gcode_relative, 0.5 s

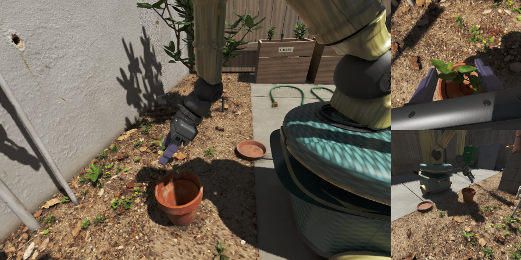R 520 83 270, 55 32 -77, 40 -91 -10, 64. Camera 314 455 586, 24 -83 -51, -97 -24 -6

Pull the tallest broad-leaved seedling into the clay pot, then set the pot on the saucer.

G91 G1 X-13.7 Y10.5 Z-0.4 A0.2 B-0.4 C2.0 S62.4
